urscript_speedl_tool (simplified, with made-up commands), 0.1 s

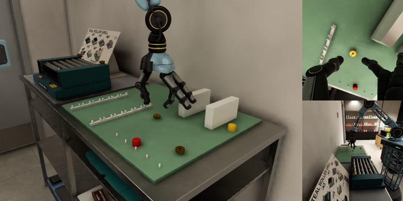R 19 299 788, -1 100 0, 90 1 -44, 54, tips 0 -39 176, 30 125 157, 0 38 179, -30 125 157. Base. Camera 384, 0 36 93, 100 0 0

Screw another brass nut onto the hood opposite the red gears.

speedl(in_tool([0.009, 0.001, 0.006, 0.00, 0.00, 0.00]), a=5)
rq_move(165)
set_thumb([0.000, 0.000, 0.000])
set_index([0.000, 0.000, 0.000])
set_middle([0.000, 0.000, 0.000])
set_ring([0.000, 0.000, 0.000])
set_base([0.000, 0.000, 0.00])
